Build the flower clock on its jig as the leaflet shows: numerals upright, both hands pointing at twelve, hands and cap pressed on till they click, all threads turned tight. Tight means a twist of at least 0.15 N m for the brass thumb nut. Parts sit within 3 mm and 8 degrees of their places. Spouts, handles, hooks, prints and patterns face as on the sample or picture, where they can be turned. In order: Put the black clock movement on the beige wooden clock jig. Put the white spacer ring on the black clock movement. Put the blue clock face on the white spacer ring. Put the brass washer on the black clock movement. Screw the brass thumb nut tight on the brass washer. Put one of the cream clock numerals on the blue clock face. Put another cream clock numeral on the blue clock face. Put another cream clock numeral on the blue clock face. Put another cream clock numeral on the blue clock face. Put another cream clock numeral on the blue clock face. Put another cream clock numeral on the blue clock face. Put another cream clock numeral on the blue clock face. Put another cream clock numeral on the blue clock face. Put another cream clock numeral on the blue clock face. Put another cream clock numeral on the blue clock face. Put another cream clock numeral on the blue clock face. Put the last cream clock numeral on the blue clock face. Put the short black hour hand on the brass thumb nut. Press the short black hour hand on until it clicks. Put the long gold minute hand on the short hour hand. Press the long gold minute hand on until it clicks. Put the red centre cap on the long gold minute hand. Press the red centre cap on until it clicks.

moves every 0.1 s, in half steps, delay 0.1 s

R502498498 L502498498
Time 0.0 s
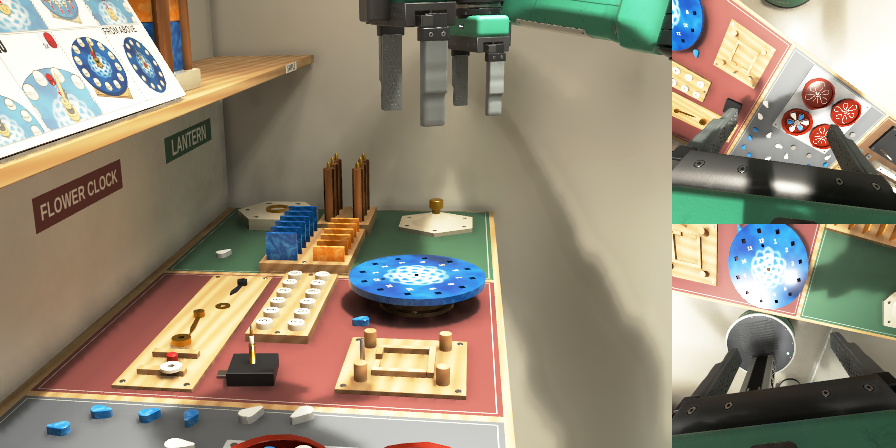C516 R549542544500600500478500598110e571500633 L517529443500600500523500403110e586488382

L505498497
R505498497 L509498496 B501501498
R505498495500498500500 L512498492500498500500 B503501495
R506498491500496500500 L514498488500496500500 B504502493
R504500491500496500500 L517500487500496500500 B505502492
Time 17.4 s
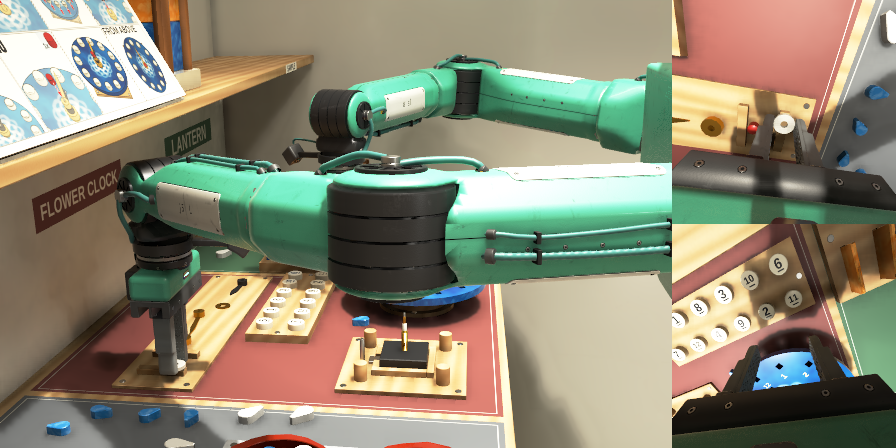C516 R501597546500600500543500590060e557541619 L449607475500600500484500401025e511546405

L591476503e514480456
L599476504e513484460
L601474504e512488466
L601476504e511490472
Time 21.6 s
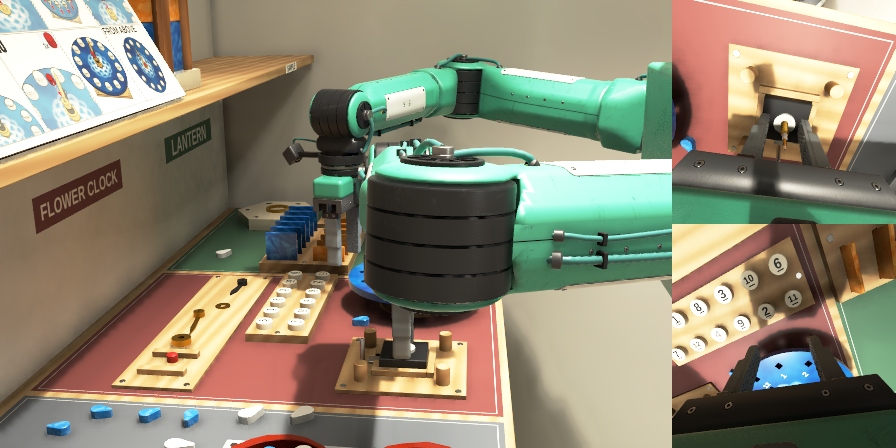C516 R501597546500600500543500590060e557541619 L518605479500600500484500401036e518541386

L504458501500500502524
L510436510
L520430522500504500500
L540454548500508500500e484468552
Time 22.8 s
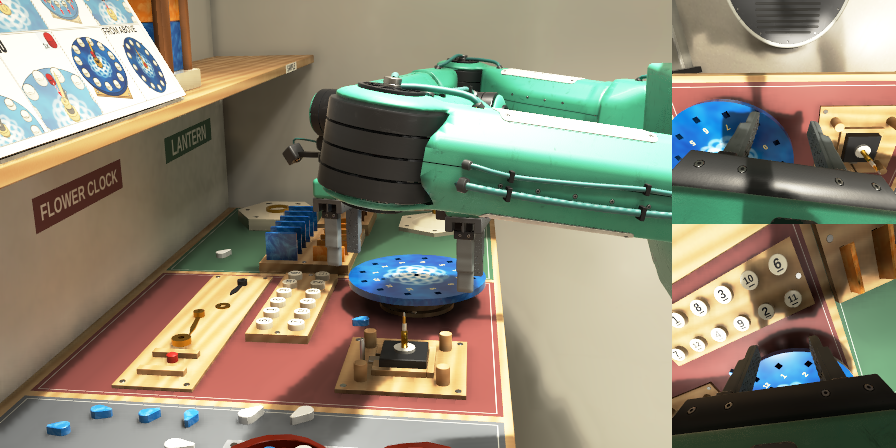C516 R501597546500600500543500590060e557541619 L543595509500600499466500406060e510532426

L537506541502508500500
R503498496502500500500 L519502520
hold
hold
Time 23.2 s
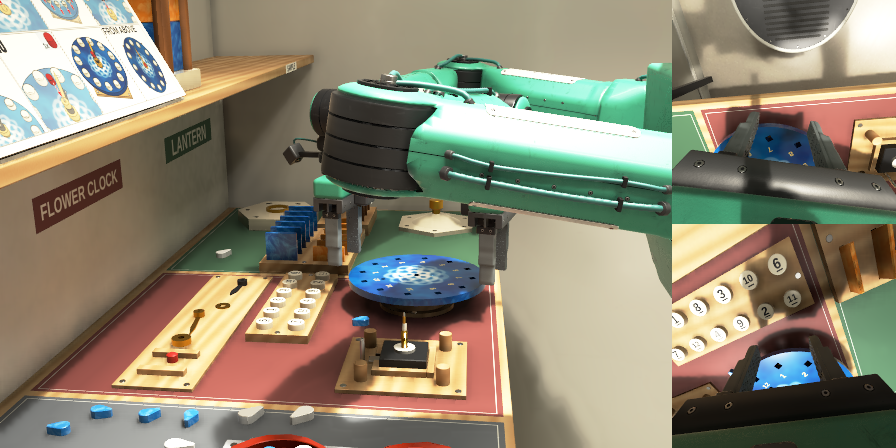C516 R501597546500600500543500590060e557541619 L553597521500600500459500409060e511533439

hold
R502514500 L502514498
R504528501 L500528498
R507530497 L496530499
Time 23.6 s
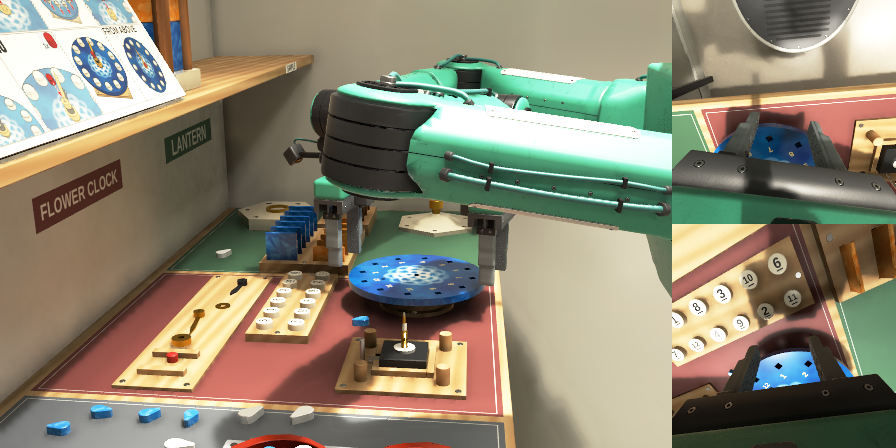C516 R501598546500600501543499590060e557542619 L553598521500600500459500409060e511534439

R509522494e500504500 L491522502
R514510492 L489510504e498504498
R516500493 L489502504e500496500
R511498494 L493498503
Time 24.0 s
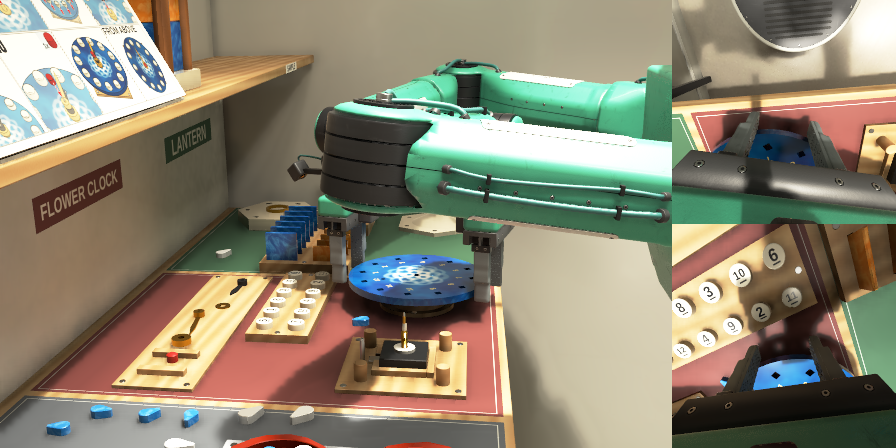C516 R503604545500600501543499590060e558543620 L551603522500600500459500409060e510537440

R509498494 L494496499500500500500
R508486491498500498500 L493484495
R507470483498502498500 L490470486502502502500
R505464460500508498500 L484462454502508502500
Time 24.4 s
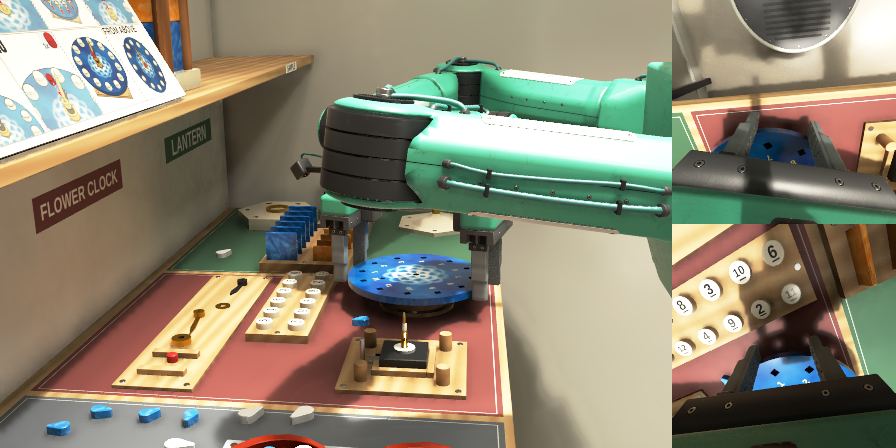C516 R503603545499600501544500590061e558542620 L551602521501600499458500409060e510536439

R503464438500512498500 L478464421502514502500
R502466423498516498500 L473466404502518502500
R503468419498518498500 L472466399502518502500
R503474419498518498500 L470472399502518502500
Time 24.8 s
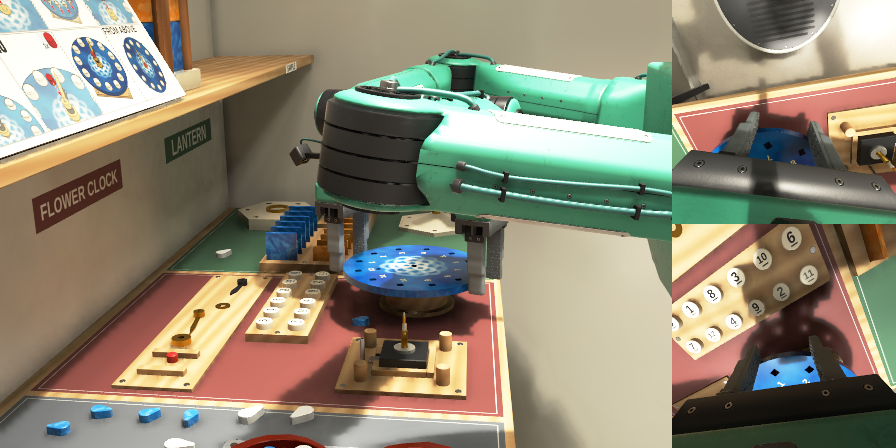C516 R502596535499600501552499585061e552538613 L548595507501600500450500414060e510533423

R503480417498518498500 L470478397502520502500
R505488416498520498500 L469486395502522502500e536504370
R505494416498520498500 L469494395500522502500
R507496416498520500500 L468496397500522502500
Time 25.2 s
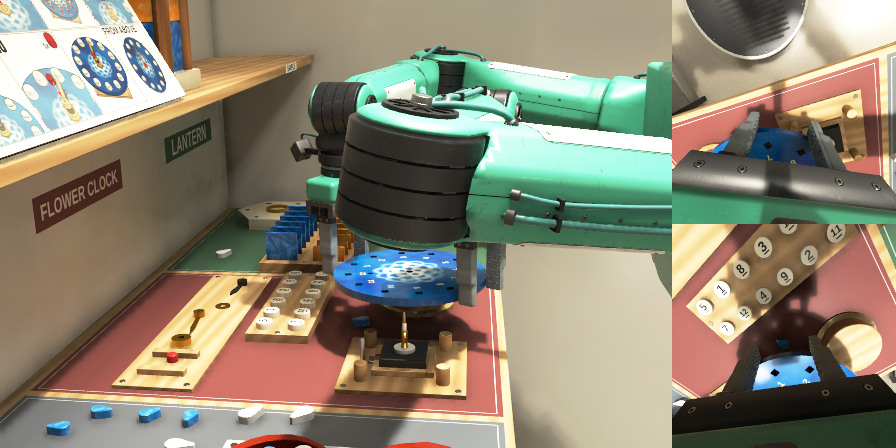C516 R501592519500600502565499576061e544536600 L542592484501600500437500422060e515533396

R507498418498520500500 L467498400502522502500
R507498426498518500500 L471498415502518502500
R508498445496512497500 L479498439502514502500
R508500469496506499500 L487498471
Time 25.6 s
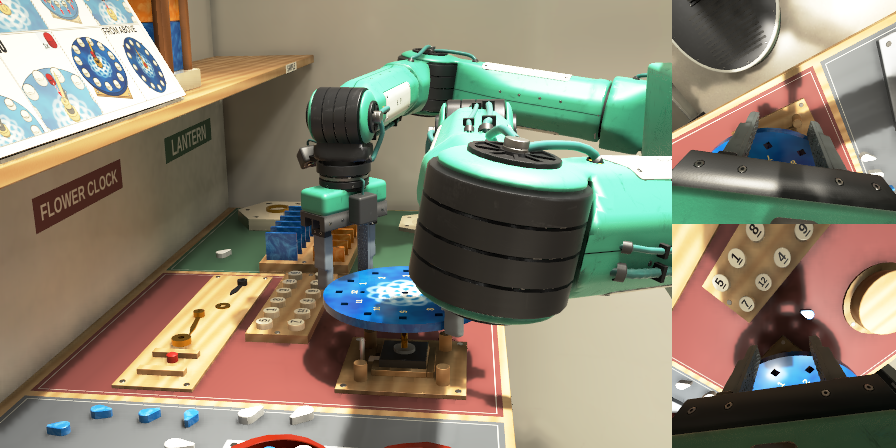C516 R501592503499600502576499565061e538535587 L536592463501600500426501433060e527538371

R506504487 L495502495
hold
R507500493
hold
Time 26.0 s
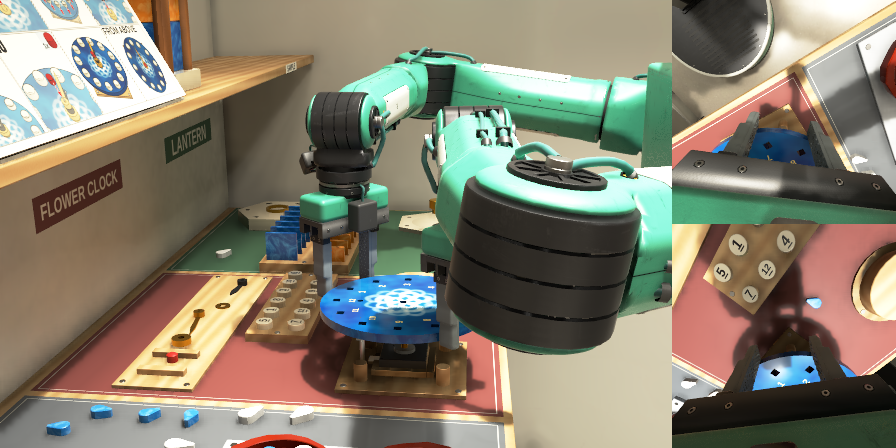C516 R501593500499600502578499563061e537536584 L535593459501600500424500435060e530539366

hold
hold
hold
R509496496 L499498506
R511500496 L499500506
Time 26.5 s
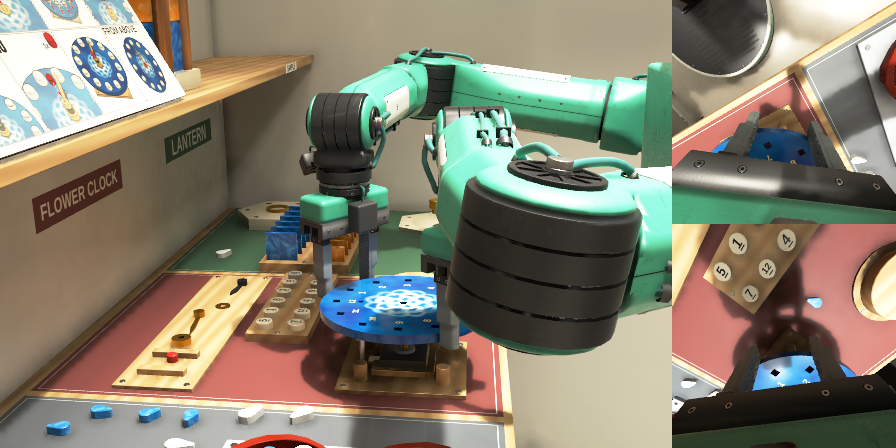C516 R501594500499600502578500563061e537536584 L535593458501600500424500435060e530539366

R509504496 L499502506
R509506496 L499506506502500502500
R507508495 L497508506
R507508495 L497508506
